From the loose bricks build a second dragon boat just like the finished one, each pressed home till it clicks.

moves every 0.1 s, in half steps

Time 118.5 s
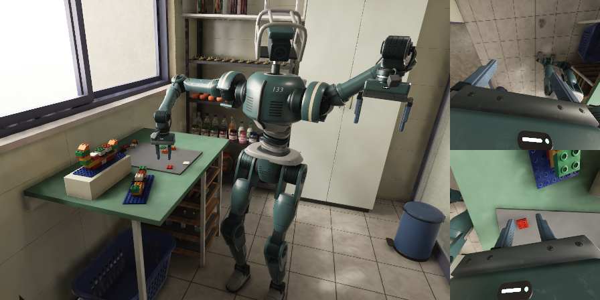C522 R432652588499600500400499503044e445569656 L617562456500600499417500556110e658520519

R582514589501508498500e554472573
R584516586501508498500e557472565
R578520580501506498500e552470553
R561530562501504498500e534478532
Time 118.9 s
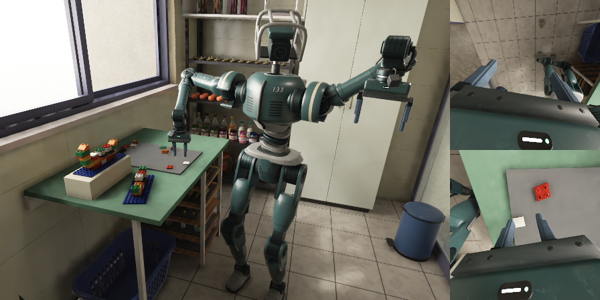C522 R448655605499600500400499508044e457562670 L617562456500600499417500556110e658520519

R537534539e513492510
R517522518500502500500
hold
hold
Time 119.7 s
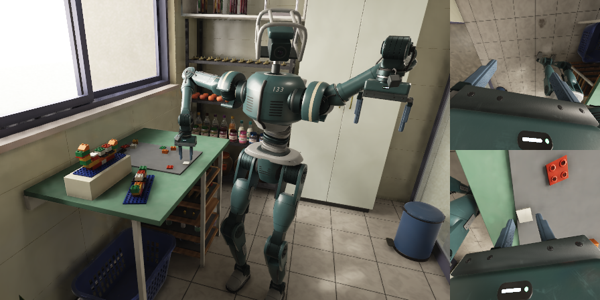C522 R454664611500600500401500511044e456562670 L617563456500600499417500556110e658520519

R498534499
R500520500
hold
R500500500
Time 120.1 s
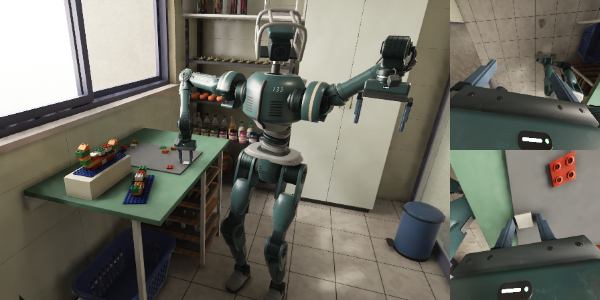C522 R454669611500600500401500511044e454564667 L617562456500600499417500556110e658520519

R500500500500500500476
hold
hold
hold
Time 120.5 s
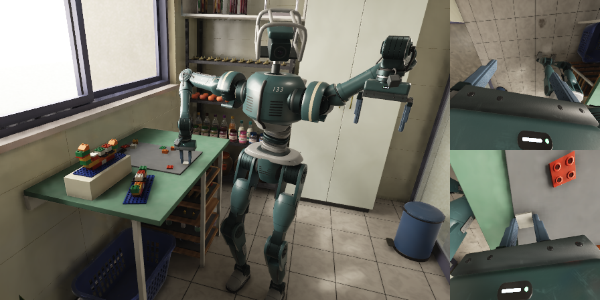C522 R454669611500600500401500511031e453564667 L617563456500600499417500556110e658520519

hold
hold
R490478489
R477458472499498502500
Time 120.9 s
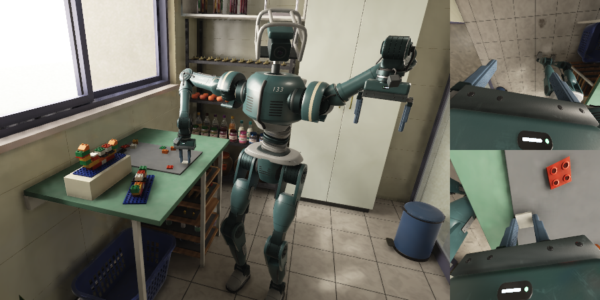C522 R453666610500600500401500511031e454564667 L617562456500600499417500556110e658520519

R456452445499494502500
R437458422500492500500
R427466409501490498500
R426470406500490500500
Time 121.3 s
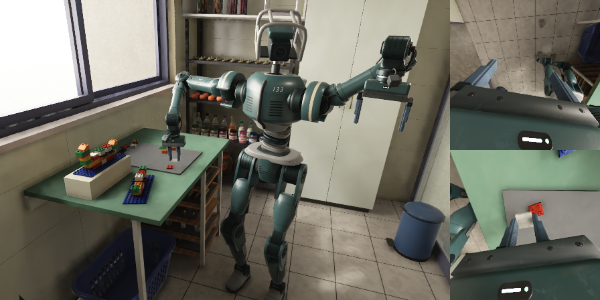C522 R440657593501600500400501505031e448567661 L617563456500600499417500556110e658520519

R426472406499490502500
R425472408499492502500
R423472407499492502500
R424474405499490502500
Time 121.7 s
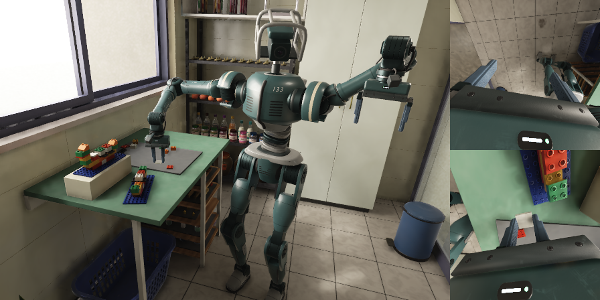C522 R424651574500600500400500499031e439573646 L617562456500600499417500556110e658520519

R426476406501490503500e467510408
R430482411502490501500
R444498431
R462516454499496502500
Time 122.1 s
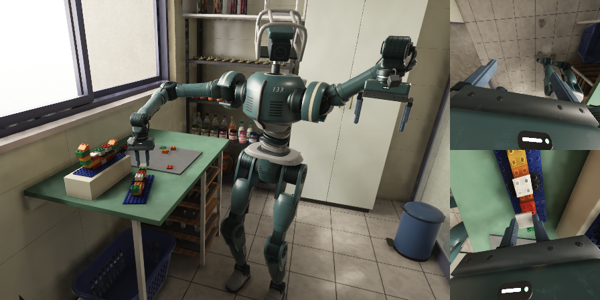C522 R411649557501600501400501493031e434575626 L617563456500600499417500556110e658520519

R480520479
R493512496
hold
hold
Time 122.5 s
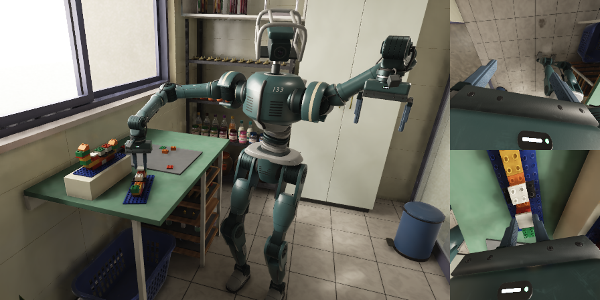C522 R409651555500600500400500492031e433576623 L617562456500600499417500556110e658520519

hold
R500508500
R500516500
R500518500
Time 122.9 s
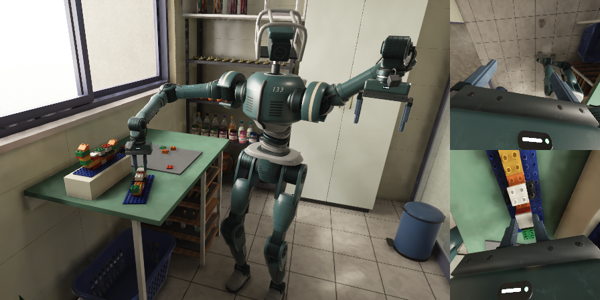C522 R409652555500600500400500492031e433577623 L617563456500600499417500556110e658520519

R500514500
R502512501
R502516501
R502522501
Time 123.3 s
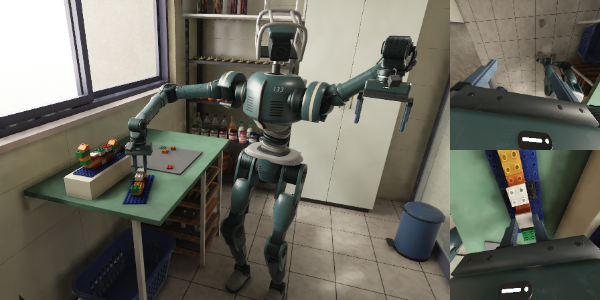C522 R409653555500600500400500492031e433577622 L618563457500600499417500556110e658520519

R503526502501500498500
hold
hold
R502512501
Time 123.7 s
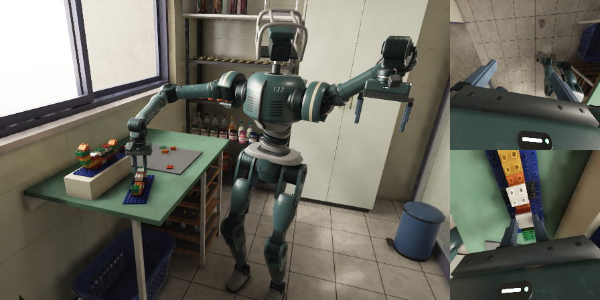C522 R409653555500600500400500492031e433578622 L618563457500600499417500556110e658520519

R500498500
R500496500
R501496498499498502500
hold
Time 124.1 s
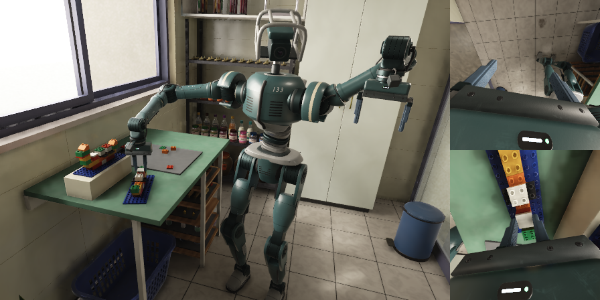C522 R410653555500600500400500491031e433577622 L617562456500600499417500556110e658520519

R500498500
hold
hold
R500500500500502500500
R502502501
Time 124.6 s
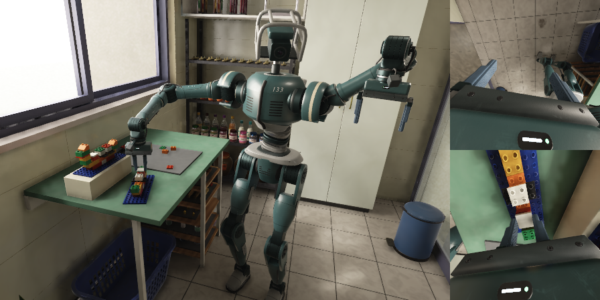C522 R409653555500600500400500491031e433577623 L617562456500600499417500556110e658520519

R502506501
R500510500
R500512500
R500512500
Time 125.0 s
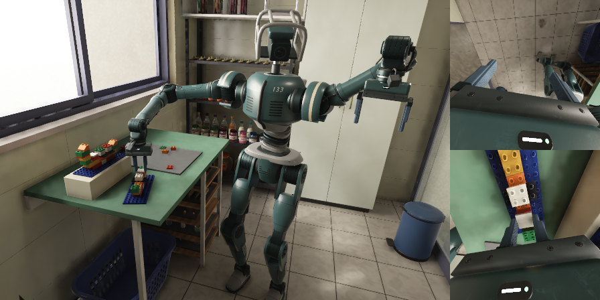C522 R410654555500600500400500492031e434578622 L618562457500600499417500556110e658520519

R502518501
R501520503501500498500
hold
R501518503
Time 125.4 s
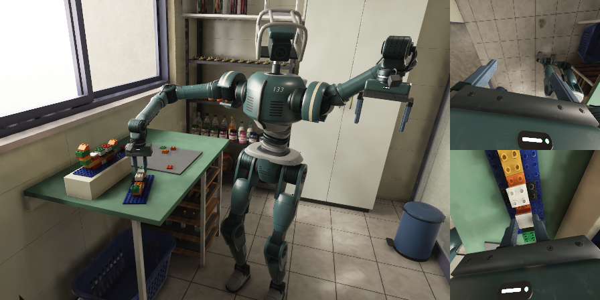C522 R410654555500600500400500492031e434578622 L618563457500600499417500556110e658520519

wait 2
R502510501
R500502500500500500511
R500500500
hold
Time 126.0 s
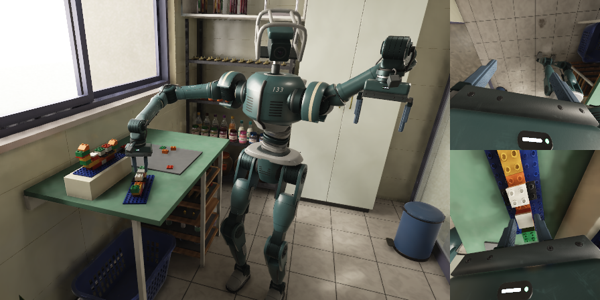C522 R409655555500600500400500492041e434578622 L617563456500600499417500556110e658520519

hold
R501496503
R501480522500502500500
R500466547500506500500
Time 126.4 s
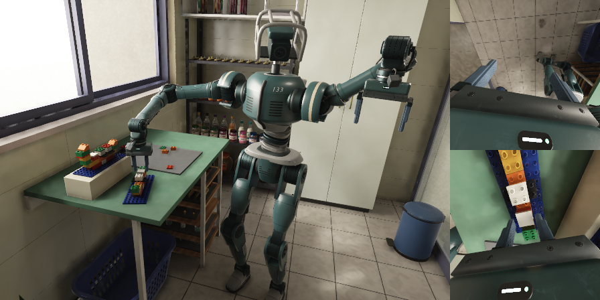C522 R410653557500600500400500493042e434577624 L617563456500600499417500556110e658520519

R500472584500510500500
R502490616500512500500
R505504631500514500500
R504508633500516500500
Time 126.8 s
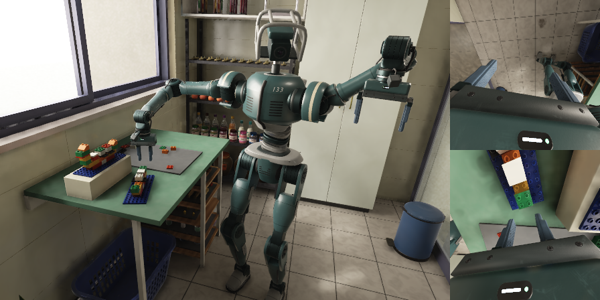C522 R410650579500600500400500501042e439573644 L617562456500600499417500556110e658520519

R505508631500516500500
R505508631501514498500
R504510633501514498500e556474581
R502510632500514500500e562478572
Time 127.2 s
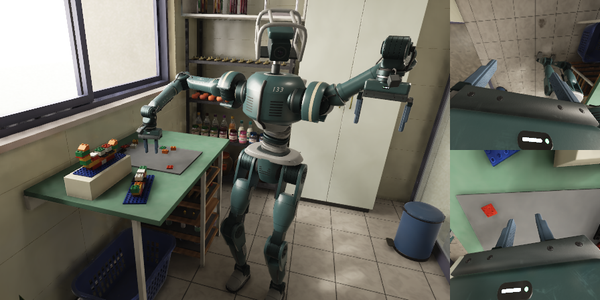C522 R411652608500600500401500512042e450566663 L617562456500600499417500556110e658520519

R503510630500514500500
R504510633500514500500
R503508635500514500500
R504510633500516500503e553486539
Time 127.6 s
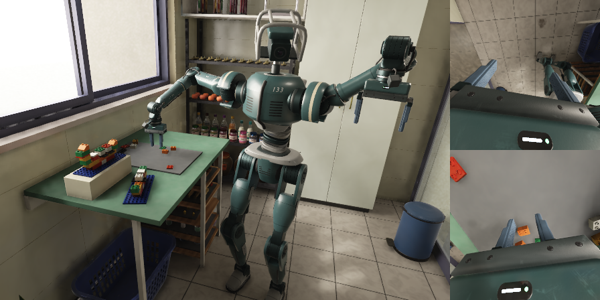C522 R411654636500600500403500523042e463561675 L617562456500600499417500556110e658520519

R503512630502516501500e548496533
R502518625502514501500
R501526599500510500500
R500532566500506500500
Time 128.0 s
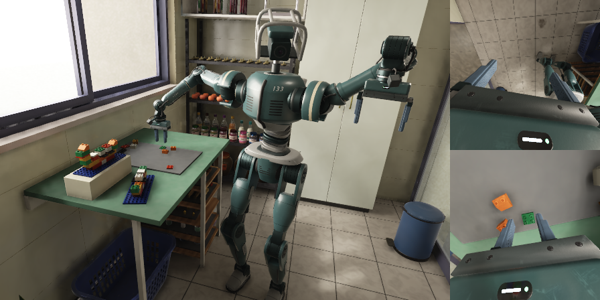C522 R412658661500600500405500532045e471560681 L617562456500600499417500556110e658520519

R499522529
hold
hold
R501500498
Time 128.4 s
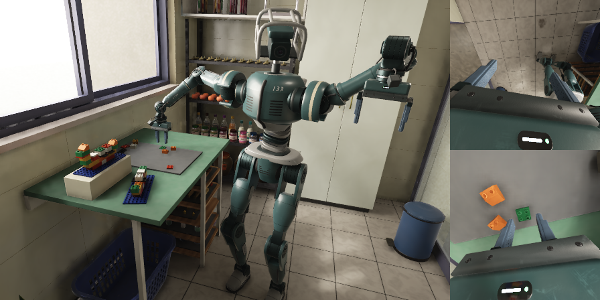C522 R412661665500600500406500533045e470561680 L617563456500600499417500556110e658520519

R501504498
R503516499
R505530499
R504536498
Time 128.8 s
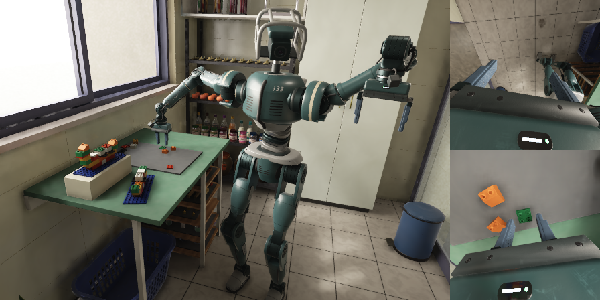C522 R413664665500600500406500533045e469562680 L617563456500600499417500556110e658520519

R501534498e486514492
R500520500e493510496
Re500504500
hold
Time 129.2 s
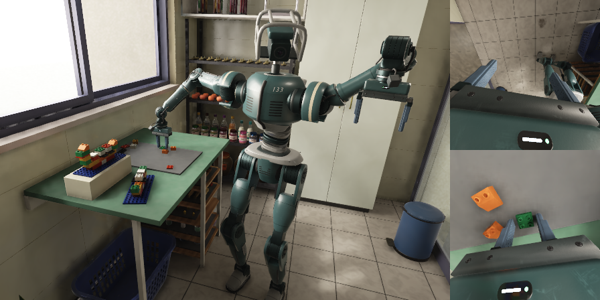C522 R413669665500600500406500533045e467564679 L617562456500600499417500556110e658520519

R500500500500502500476
R500502500
hold
hold
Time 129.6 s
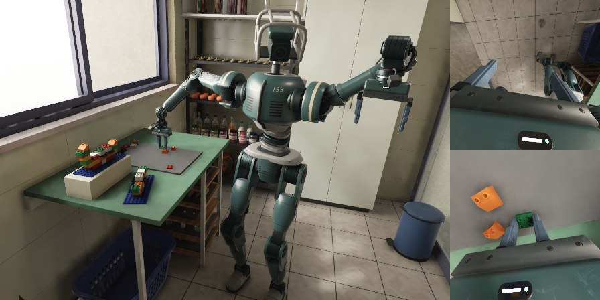C522 R413669665500600500406500534031e467564679 L617563456500600499417500556110e658520519

hold
hold
R499472497
R499446490500498500500
R499436455500494500500e516478508
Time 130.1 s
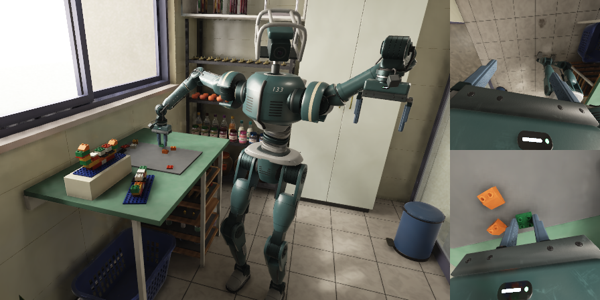C522 R413663664500600500406500534031e469562680 L617562456500600499417500556110e658520519

R499446413501492498500e498486496
R498464387501490498500e478500487
R496480379500488500500
R496488376498486499500
